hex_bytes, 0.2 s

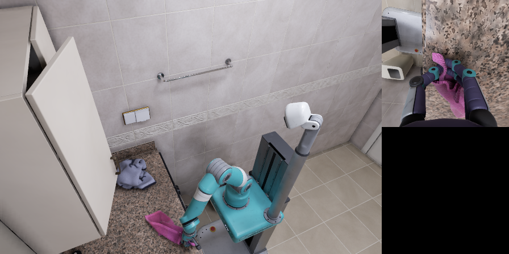R -2 1259 517, 0 100 1, -82 0 -58, 0, tips 0 -9 122, 10 4 124, -10 7 122. Camera 2155, 0 68 73, 100 0 0

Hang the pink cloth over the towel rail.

7DE806776800800800FFF800800800800800800800800800
